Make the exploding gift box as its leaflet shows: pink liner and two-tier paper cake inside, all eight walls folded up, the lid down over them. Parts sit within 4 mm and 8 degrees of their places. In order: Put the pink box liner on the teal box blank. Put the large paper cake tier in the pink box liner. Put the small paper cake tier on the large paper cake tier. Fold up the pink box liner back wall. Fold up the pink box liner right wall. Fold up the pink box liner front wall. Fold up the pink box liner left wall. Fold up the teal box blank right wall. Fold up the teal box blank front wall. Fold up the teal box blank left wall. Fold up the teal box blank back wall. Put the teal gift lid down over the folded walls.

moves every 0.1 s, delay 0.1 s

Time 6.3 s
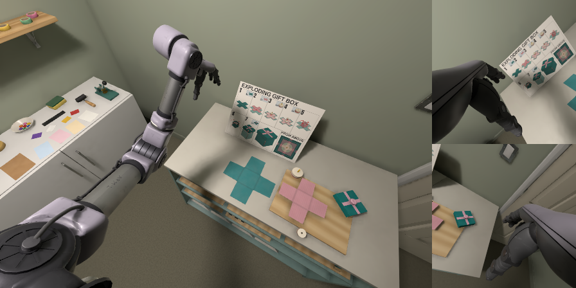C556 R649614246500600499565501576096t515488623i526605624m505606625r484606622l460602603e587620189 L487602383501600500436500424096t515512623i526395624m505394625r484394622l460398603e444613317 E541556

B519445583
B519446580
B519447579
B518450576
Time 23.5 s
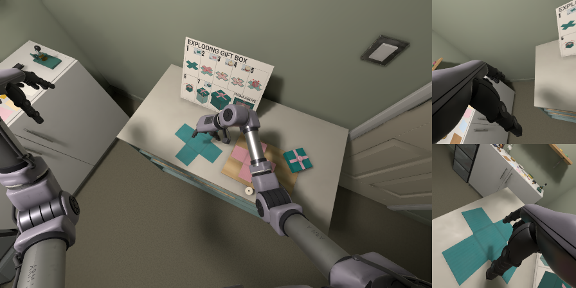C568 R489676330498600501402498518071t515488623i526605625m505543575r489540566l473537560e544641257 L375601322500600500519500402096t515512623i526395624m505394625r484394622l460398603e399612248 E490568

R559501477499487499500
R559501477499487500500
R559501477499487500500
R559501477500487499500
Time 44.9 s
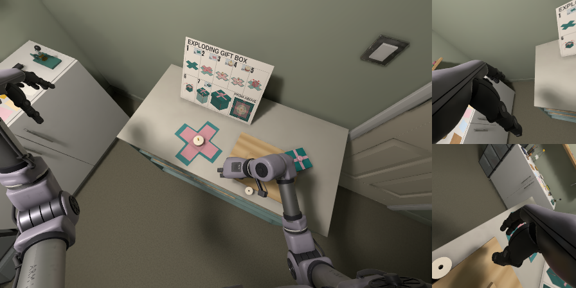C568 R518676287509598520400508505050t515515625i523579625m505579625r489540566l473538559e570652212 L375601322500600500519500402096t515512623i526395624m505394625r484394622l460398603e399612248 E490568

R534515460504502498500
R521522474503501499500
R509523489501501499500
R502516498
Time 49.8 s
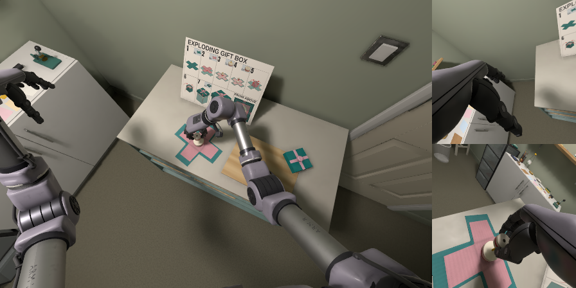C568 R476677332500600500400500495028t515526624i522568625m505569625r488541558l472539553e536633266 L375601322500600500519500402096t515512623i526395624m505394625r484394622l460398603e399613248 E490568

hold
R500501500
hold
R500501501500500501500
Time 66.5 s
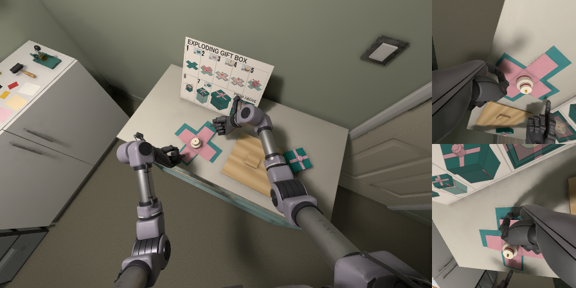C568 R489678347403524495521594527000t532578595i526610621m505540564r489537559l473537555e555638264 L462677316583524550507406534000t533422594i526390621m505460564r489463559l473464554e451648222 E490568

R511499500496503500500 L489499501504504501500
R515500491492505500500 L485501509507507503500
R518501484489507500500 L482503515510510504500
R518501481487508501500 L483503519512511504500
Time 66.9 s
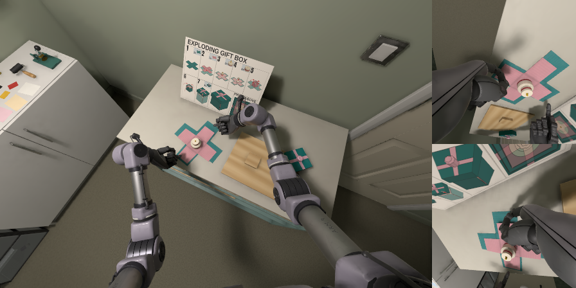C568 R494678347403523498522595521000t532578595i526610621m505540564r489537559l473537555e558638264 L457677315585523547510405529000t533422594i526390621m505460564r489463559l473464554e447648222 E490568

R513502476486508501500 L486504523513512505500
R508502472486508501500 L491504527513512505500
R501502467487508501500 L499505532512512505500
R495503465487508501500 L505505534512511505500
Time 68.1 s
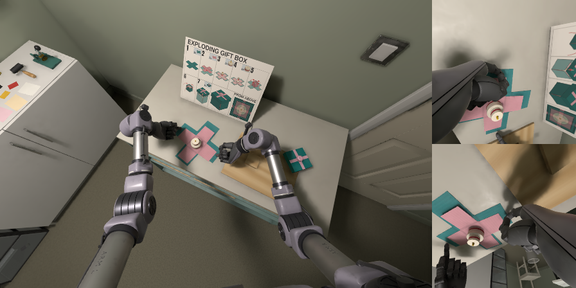C568 R496681317404524516519594471000t532578595i526610621m505540564r489537559l473537555e562649240 L456682345595524518528406479000t533422594i526390621m505460564r489463559l473464554e442631253 E490568

R499501500 L500500500
R498502499 L497503496
R495503497 L493506493
R494504495 L494506494
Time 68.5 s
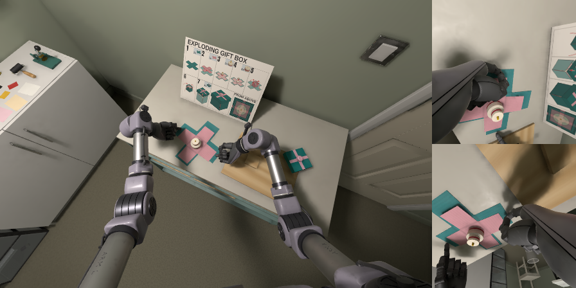C568 R495681317404524515519594471000t532578595i526610621m505540564r489537559l473537555e562649240 L455683344595524518528406479000t533422594i526390621m505460564r489463559l473464554e442631252 E490568

R494505495
R496505498 L500502500
R497505500 L501503499
R496503502 L503502498
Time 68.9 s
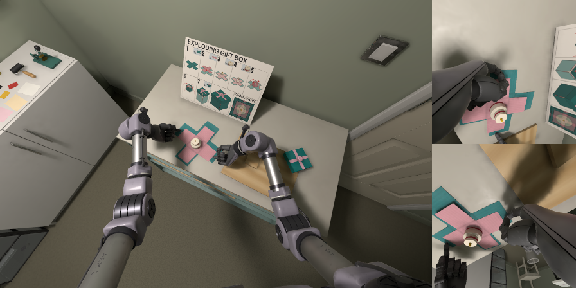C568 R493683316404524515519594471000t532578595i526610621m505540564r489537559l473537555e560650238 L454684343595524518528406479000t533422594i526390621m505460564r489463559l473464554e441632251 E490568

R496501504 L504501496
R495500504i500501500 L505501496
R495500504 L505501496
R496500503
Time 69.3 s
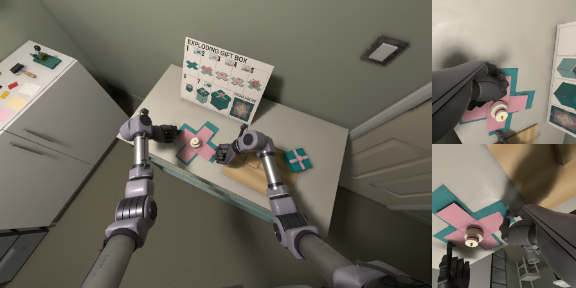C568 R491683317404524515519594471000t532578595i526609622m505540564r489537559l473537555e558650239 L456685342595525518528406479000t533422594i526391622m505460564r489463559l473464554e442633250 E490568

R497499502i500502500 L502500498i500499500
L502500498i500499500
R498499501
R499498500i500502499 L502499499
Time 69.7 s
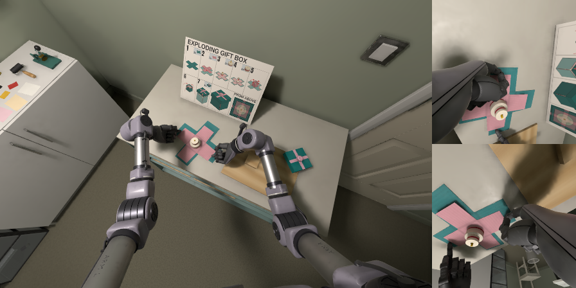C568 R491683317404525515520594470000t532578595i526610622m505540564r489537559l473537555e558649240 L456684342595525519529407479000t533422594i527389621m505460564r489463559l473464554e443634249 E490568

R499497500i500503499 L501498499
R499495500i500502499 L502495499
R498492501i500499500 L501492499i500502501
R498488502 L502489499
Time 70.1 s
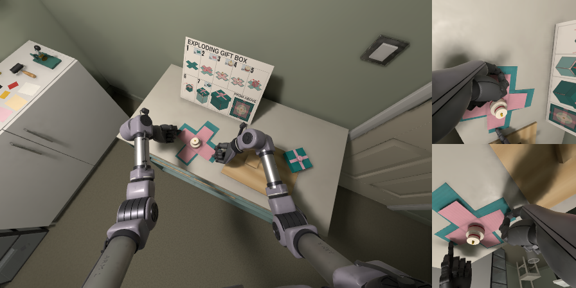C568 R491681317404524515519594471000t532578595i527614620m505540564r489537559l473537555e558649240 L456683341595525518528406479000t533422594i527388621m505460564r489463559l473464554e443634249 E490568

R497485503i500496501 L503486497i500503501
R495485504 L506485496
R493485504i500495502 L507486495
R493487505 L507488495i500505502
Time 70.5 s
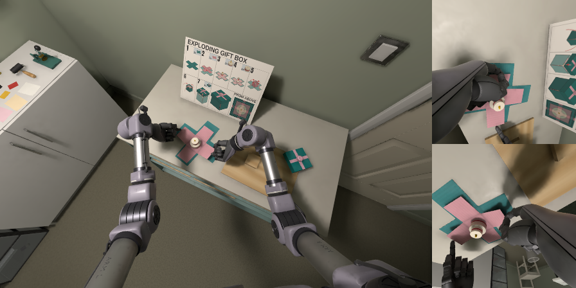C568 R490676318404525515519594471000t532578595i527614620m505540564r489537559l473537555e557649242 L458677341595525519529407479000t533422594i527387620m505460564r489463559l473464554e444636247 E490568

R494491505 L506492495
R496496503i499495502 L504497497i499505502
R498500501i500495502 L502502499
R502507497 L498508502
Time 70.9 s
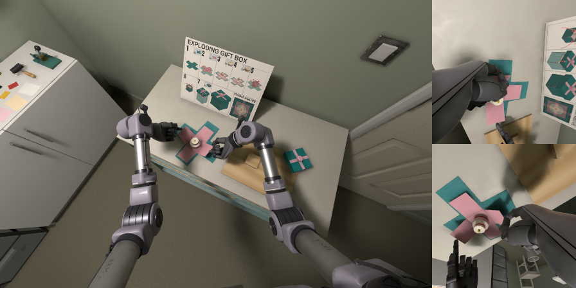C568 R488673320404525515520593470000t532578595i526609621m505540564r489537559l473537555e555648244 L459674340595525519529407479000t533422594i526391622m505460564r489463559l473464554e446637245 E490568

R505512495i500499500 L495512504i500501500
R508513494i500502499 L491511506i500498499
R508510494i500503499 L492510506i500497499
R508505494 L492505506
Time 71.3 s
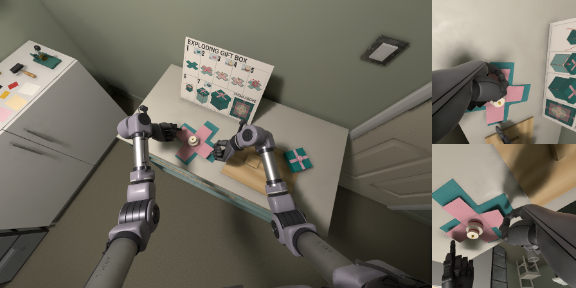C568 R490677318404524515519594471000t532578595i526608622m505540564r489537559l473537555e557649241 L457678341595524518528406479000t533422594i526392622m505460564r489463559l473464554e444635247 E490568

R508499496 L492499505
R508496507504497500500 L489498498497496499500
R508495519509494499500 L487500489493493497500
R508495529514492499500 L486502481489490496500
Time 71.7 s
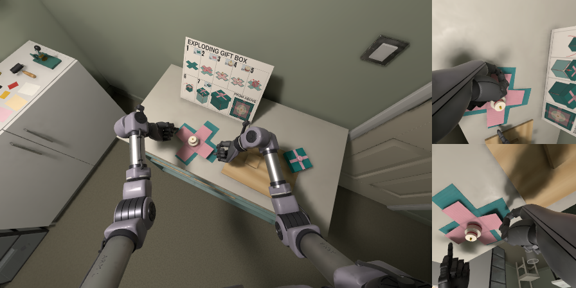C568 R494677319404523514519595475000t532578595i526610621m505540564r489537559l473537555e560649240 L453678341595524521527405483000t533422594i526390621m505460564r489463559l473464554e441634249 E490568

R508496533515491499500 L487501477488489496500
R505499535515490499500 L492502474487488495500
R500502533515491499500 L498502472487488495500
R494506528513492499500 L505502470488488495500
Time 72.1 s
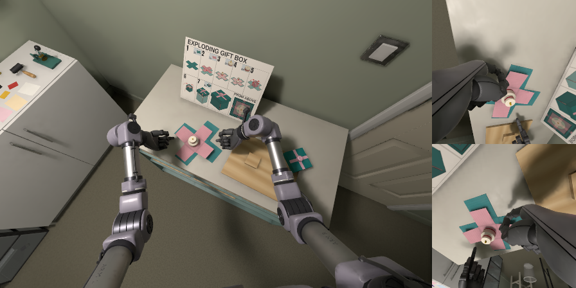C568 R496675332403522505522597498000t532578595i526610621m505540564r489537559l473537555e561646251 L449679332592522532522403504000t533422594i526390621m505460564r489463559l473464554e438640240 E490568

R491509525512493499500 L511503466488488495500
R488511524511494499500 L516504465488488495500
R488511522510495499500 L517503467488489495500
R489510521509495499500 L516502471489491496500
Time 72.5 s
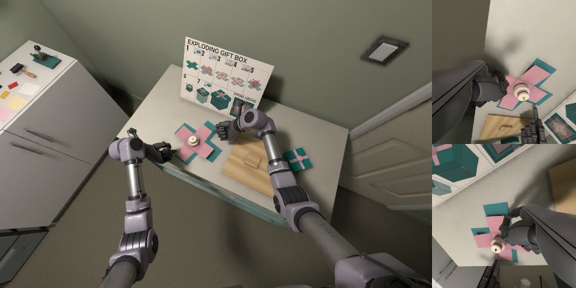C568 R492679342403523498522596517000t532578595i526610621m505540564r489537559l473537555e558641259 L453680319586523545513404524000t533422594i526390621m505460564r489463559l473464554e442647227 E490568

R491509517508496499500 L512502478492493497500
R494505511505498499500 L507501488
L502501495499499499500
hold
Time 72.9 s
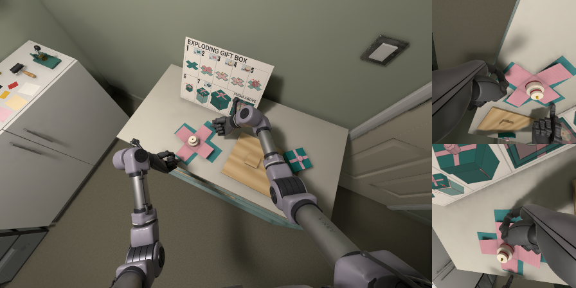C568 R489682348403524495522594527000t532578595i526610621m505540564r489537559l473537555e554637266 L457681311583525550507406534000t533422594i526390621m505460564r489463559l473464554e447650218 E490568

hold
R499502507 L496503504
R499503512 L493507507
R498503510 L494507507
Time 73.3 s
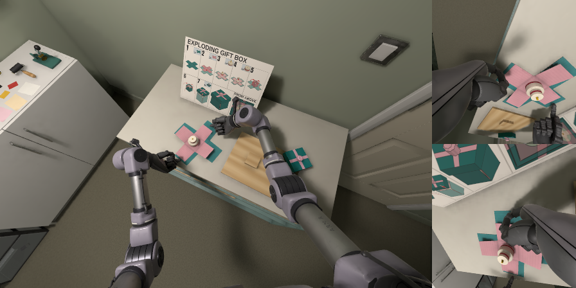C568 R488683350403524495522594527000t532578595i526610621m505540564r489537559l473537555e554636267 L456682312583524550507406534000t533422594i526390621m505460564r489463559l473464554e447650218 E490568

L499505503
R499503498500500500500 L503503502
R499501498 L504501504
R498501498 L505500506
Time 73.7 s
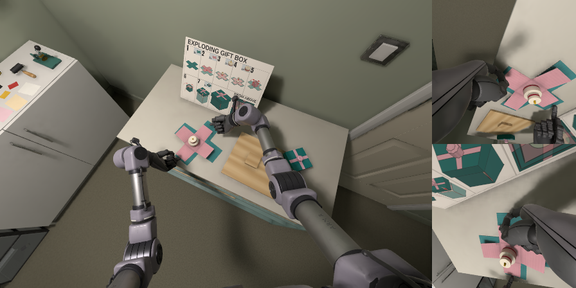C568 R488683351403524495522594527000t532578595i526610621m505540564r489537559l473537555e553634269 L456683314583524550507406534000t533422594i526392622m505460564r489463559l473464554e446649220 E490568

R498500498 L505500506i500497499
R498500498 L505501506
R499500498 L505501506
R499500497 L505500505i500496498
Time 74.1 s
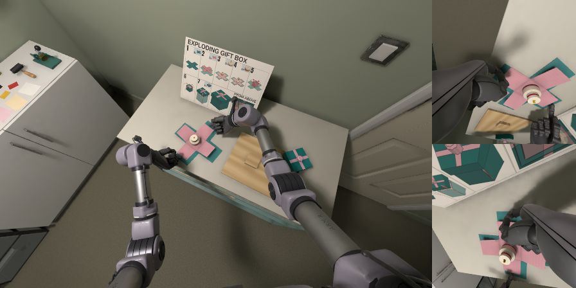C568 R487684350403524495522594527000t532578595i526610621m505540564r489537559l473537555e553635268 L458683316583524550507406534000t533422594i526392622m505460564r489463559l473464554e447649222 E490568

R498500497 L505500505
hold
R499499499 L502500502500500499500i500496499
Li500497499
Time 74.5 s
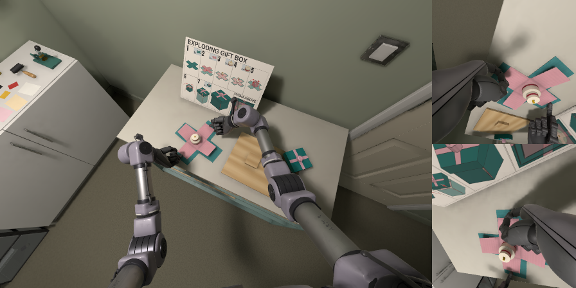C568 R487684349403524495522594528000t532578595i527612620m505540564r489537559l473537555e553636268 L459683318583525550508406535000t533422594i526390621m505460564r489463559l473464554e449648224 E490568

R499498499i500497501 L501499501i500497499
R499498499i500496501
R499497499 L501497501
R499496499i500496502 L501495500
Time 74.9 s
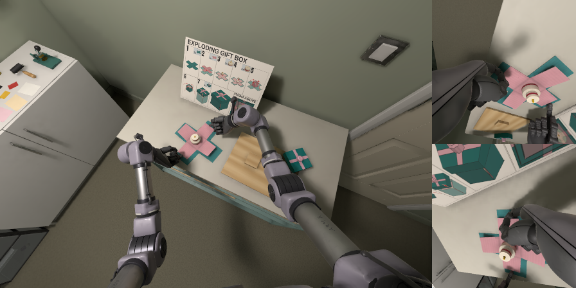C568 R487683349403524495522594528000t532578595i527612620m505540564r489537559l473537555e553636267 L459683318583525550507407535000t533422594i527389621m505460564r489463559l473464554e449648224 E490568

R499495498i500496502 L502492501
R498491498 L502489502
R497488496 L503485504i500502501
R496486495 L504484505i500503501
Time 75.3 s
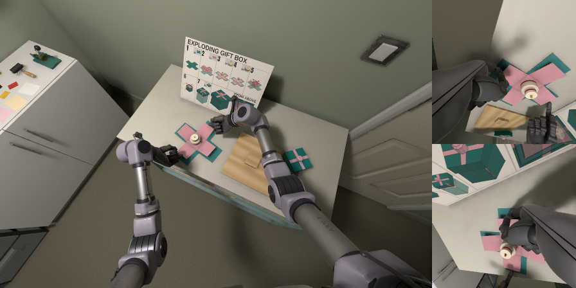C568 R486680349403524496522594527000t532578595i526610621m505540564r489537559l473537555e553636267 L459679318583525550507407535000t533422594i527385619m505460564r489463559l473464554e449648224 E490568

R495487494 L505484506i500504502
R495489494 L506487507i499505502
R495492495i500497501 L505491506i499505502
Li499507503
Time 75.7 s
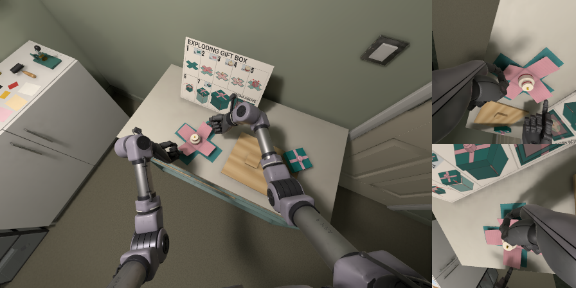C568 R485674347403524496522593528000t532578595i526610622m505540564r489537559l473537555e552638264 L461673320583525550507407535000t533422594i527386619m505460564r489463559l473464554e450647227 E490568

R500501499 L501500501
R503507503 L499506497i499506502
R505512506i500499500 L496511494
R506514506i500500499 L495513493
